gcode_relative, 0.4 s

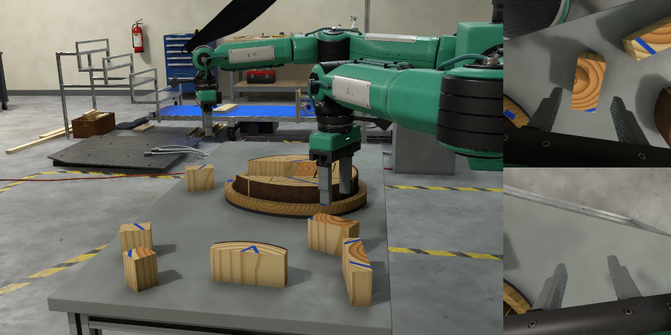R 825 -172 108, 1 -1 -100, 47 -88 1, 51. L 375 337 109, -1 -1 -100, 37 93 -1, 61. Camera 243 1321 441, 28 -92 -27, -96 -28 -3

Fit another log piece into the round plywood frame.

T1 G91 G1 X0.0 Y-0.2 Z0.0
T2 G91 G1 X1.3 Y-0.8 Z-15.1 A0.4 B-0.2 C0.0 S61.5
